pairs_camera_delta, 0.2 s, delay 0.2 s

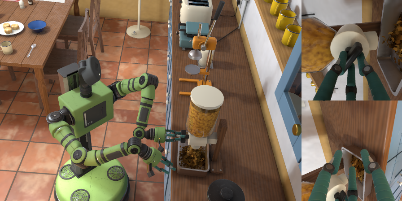R 97 334 1623, 75 54 38, -62 77 14, 41. L 166 191 1751, 100 7 0, -7 93 36, 22. Camera 1501, 6 -73 -69

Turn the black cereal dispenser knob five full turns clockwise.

R: position x=+0 y=+0 z=+0 | L: position x=+0 y=-5 z=-2 rotation rx=+52.5 ry=+4.0 rz=+0.2 grip=-22
